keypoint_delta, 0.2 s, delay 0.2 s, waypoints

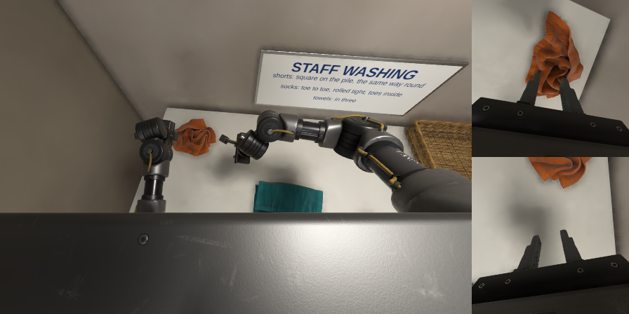R 4 669 368, -25 89 38, 10 -37 92, 36. L -271 669 433, 0 90 44, 15 -43 89, 36. Base. Head 0 63. Camera 818, 0 89 45, 100 0 0

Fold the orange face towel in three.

R501500498500500502500499502 L500499499500500500500500500 B509500559 E499500
